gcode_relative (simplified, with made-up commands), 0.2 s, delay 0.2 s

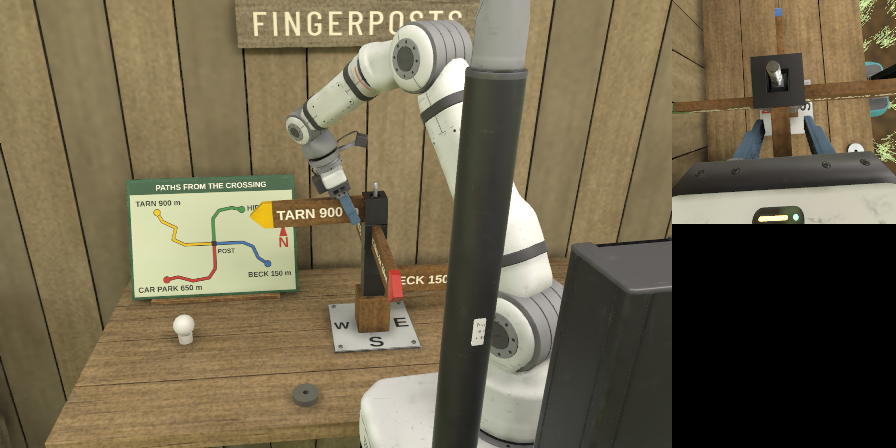R 551 148 302, -2 -42 -91, -100 6 0, 52. Base. Camera -523 367 752, 90 -15 -40, -17 -99 0

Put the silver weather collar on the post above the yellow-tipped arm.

G91 G1 X-2.7 Y13.7 Z36.7 A-1.0 B-0.2 C1.2 S79.9
